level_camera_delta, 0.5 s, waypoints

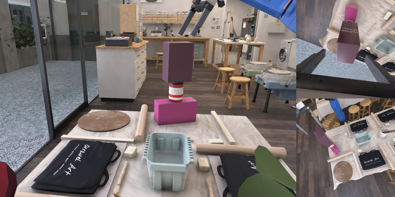R 178 24 1057, -48 87 -12, 25 0 -97, 128. Camera 455, 0 31 95, 100 -1 0

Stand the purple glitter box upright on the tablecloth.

R453588482
